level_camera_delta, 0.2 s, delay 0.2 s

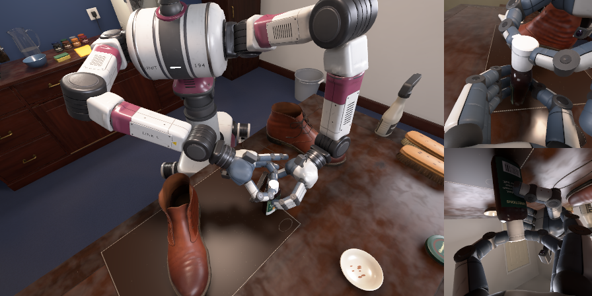R 98 501 343, 80 56 -21, 30 -7 95, 20, tips 0 -22 129, 23 78 145, 0 16 130, -23 89 140. L 98 563 343, -77 41 -49, -54 0 84, 23, tips 0 23 144, 23 -17 146, 0 -17 146, -23 -17 146. Camera 631, -7 71 70, 100 9 0

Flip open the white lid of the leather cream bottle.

R500484503500500500480t500515491i500500500m500478485r500500500 L501505501501500499485t500465482i500520491m500520491r500519491
